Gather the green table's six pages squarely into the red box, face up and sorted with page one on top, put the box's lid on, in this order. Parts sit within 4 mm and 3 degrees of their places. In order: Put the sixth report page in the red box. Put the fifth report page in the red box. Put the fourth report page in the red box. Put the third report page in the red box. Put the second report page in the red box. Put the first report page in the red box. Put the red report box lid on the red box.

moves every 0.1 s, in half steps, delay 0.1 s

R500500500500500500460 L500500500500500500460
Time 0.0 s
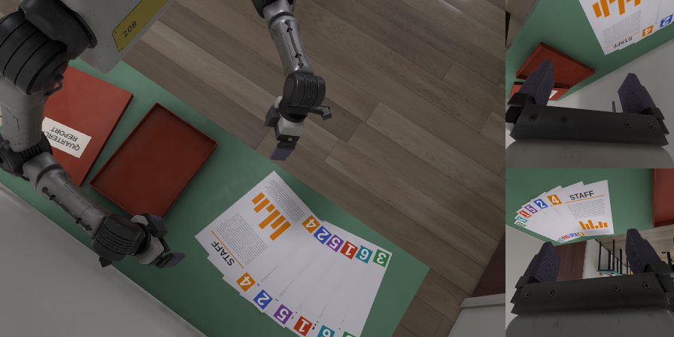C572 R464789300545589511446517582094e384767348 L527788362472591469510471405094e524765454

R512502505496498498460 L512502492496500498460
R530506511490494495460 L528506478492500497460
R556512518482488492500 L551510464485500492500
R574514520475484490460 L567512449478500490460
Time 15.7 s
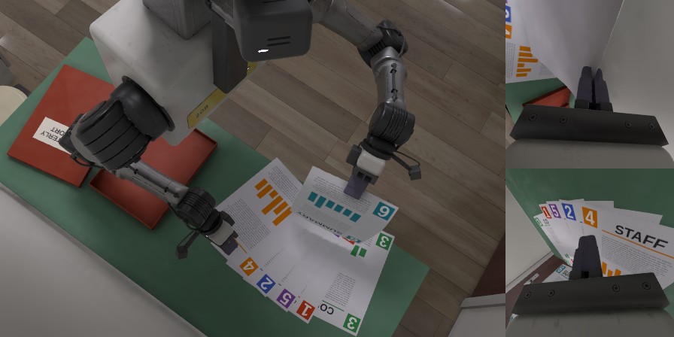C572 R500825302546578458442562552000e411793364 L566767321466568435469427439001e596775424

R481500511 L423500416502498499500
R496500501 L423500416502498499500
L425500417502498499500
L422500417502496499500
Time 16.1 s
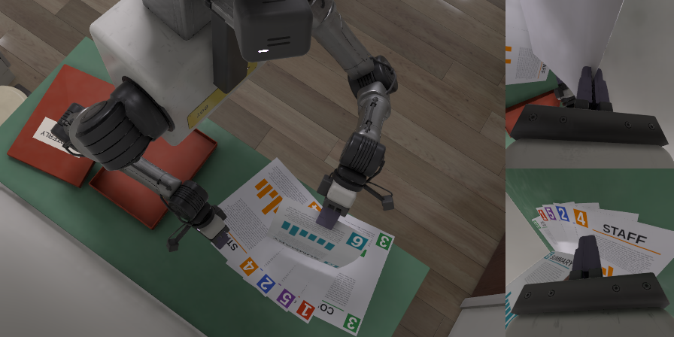C572 R496825305545579458442562554000e407789369 L549767304468569435469428438001e590779401

L422500417
L422500417502498499500
L425500417503498500500
L430500423
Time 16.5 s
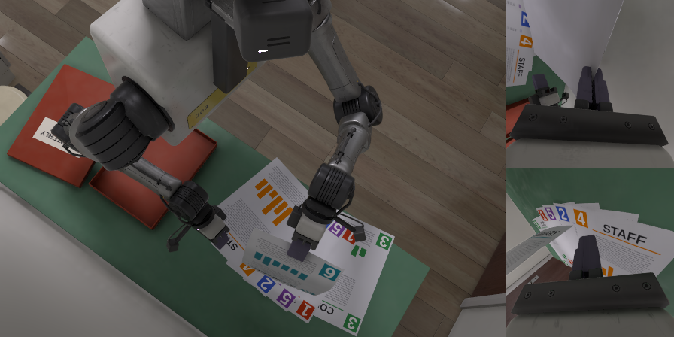C572 R496825305545579458442562554000e407789369 L533767287470570436470429437001e579779381

L442500437500498500500
L462500459
L484500482
L497500497
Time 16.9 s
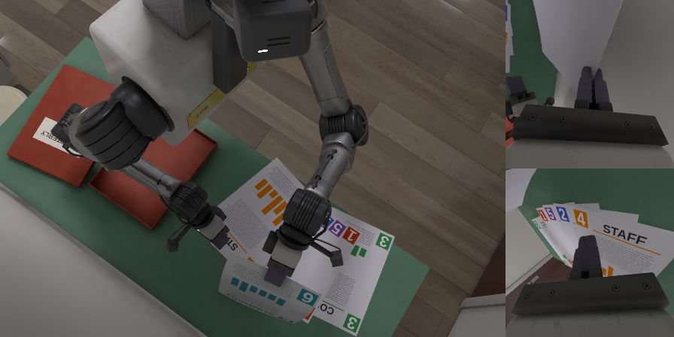C572 R496825305545579458442562554000e407789369 L522767275470570435470429436001e569777368

hold
hold
B499500500
B495499501
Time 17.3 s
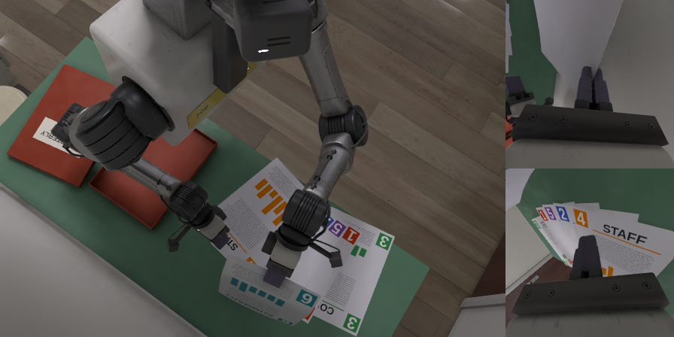C572 R496825305545579458442562554000e407789369 L522767275470570435470429436001e568777367

B488498502
B479497503
B470496505
B462495506
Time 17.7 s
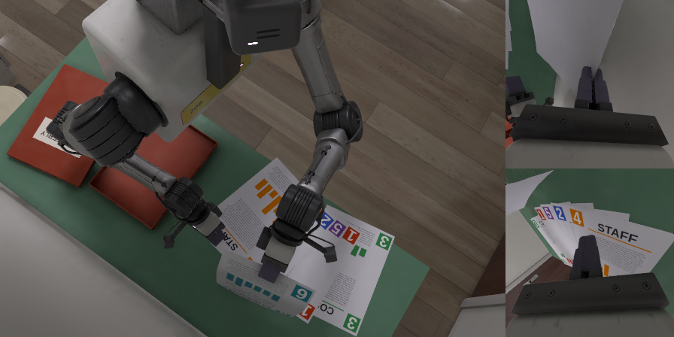C572 R492825308545579458442562553000e404790371 L519767279471570435471429436001e565777370

B454494508
B447493509
B441493510
B436493510
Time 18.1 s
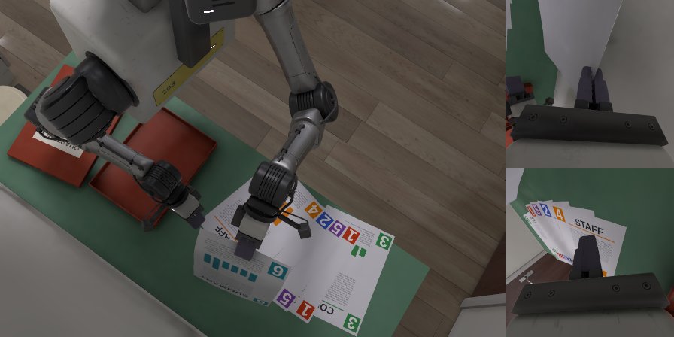C572 R478825320546579459441562552000e389790380 L505767291472570435472429435001e550777383

B431493511
B428493512
B427493512
B426494512
